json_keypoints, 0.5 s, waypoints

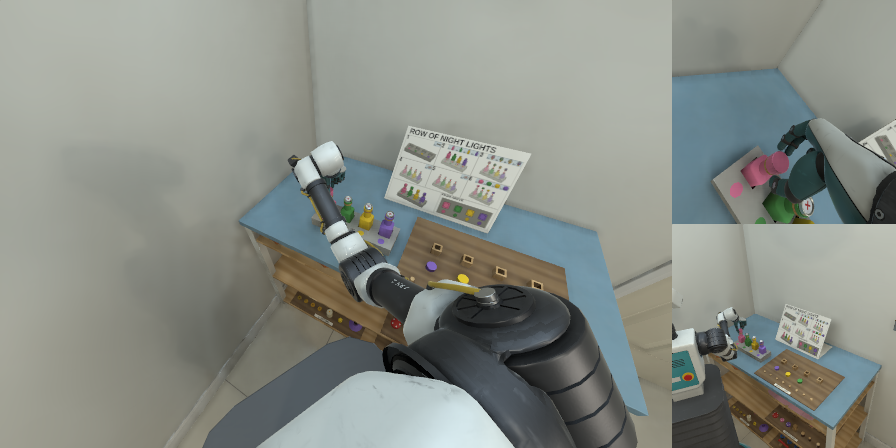R 602 -349 150, 0 0 -100, 79 -61 0, 38, tips 15 20 124, 24 74 125, 7 73 125, -10 40 64, -22 40 58. Base. Head -32 49. Camera 59 -44 680, 56 -34 -76, -52 -85 0
{"arm": {"points": [602.5, -348.7, 269.5, 579.1, -331.1, 149.5, 625.4, -366.6, 149.5], "thumb": [14.8, 20.3, 124.1], "index": [23.9, 73.9, 125.4], "middle": [6.5, 73.3, 125.0], "ring": [-9.6, 39.6, 64.3], "little": [-21.5, 39.5, 58.4]}, "base": [0.0, 0.0, 0.000], "head": [-0.551, 0.854]}

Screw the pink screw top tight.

{"arm": {"points": [602.7, -349.8, 270.0, 575.9, -360.5, 149.8, 630.0, -338.0, 150.1], "thumb": [15.0, 20.9, 124.2], "middle": [6.5, 73.4, 125.1], "ring": [-9.6, 39.4, 65.0], "little": [-21.3, 39.5, 58.5]}}
